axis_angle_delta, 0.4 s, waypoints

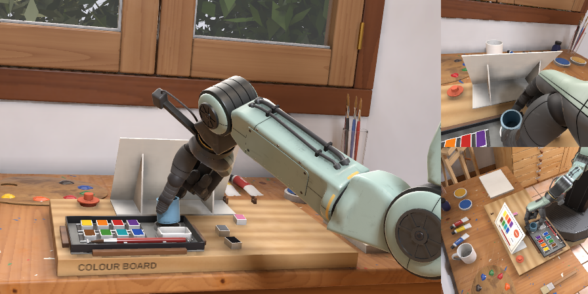R 673 33 83, 39 27 -88, 55 -83 0, 19, tips 20 30 149, 20 83 150, 8 54 76, -14 51 68. Base. Camera -205 642 397, 76 -62 -20, -61 -79 9

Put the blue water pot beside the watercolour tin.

position: 0.0 0.1 -0.4; rotation: 0.55 -0.27 0.79 0.1; gripper: 0.3; thumb: 0.1 1.5 -0.4; index: 0.2 -1.6 -0.4; middle: 0.0 -0.1 0.1; ring: 0.0 -0.1 0.1
base: 0.0 0.0 0.0
